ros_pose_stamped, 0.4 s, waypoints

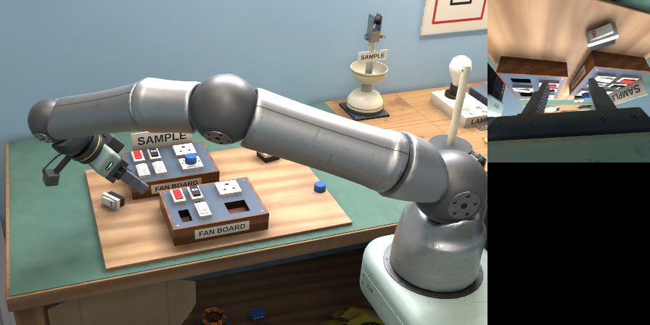R 488 -381 899, -61 -20 -77, 31 -95 0, 63. Base. Camera 618 704 1578, -27 -82 -51, -95 31 2
pose: {position: {x: 0.4880, y: -0.3814, z: 0.8992}, orientation: {x: 0.928, y: 0.148, z: -0.338, w: 0.055}}
gripper: {position: 0.0625}
base: {forward: 0.0000, left: 0.0000, turn_left: 0.000}

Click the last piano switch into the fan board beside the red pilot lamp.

pose: {position: {x: 0.5543, y: -0.4076, z: 0.8799}, orientation: {x: 0.914, y: 0.282, z: -0.276, w: 0.091}}
base: {forward: 0.0001, left: 0.0000, turn_left: 0.000}
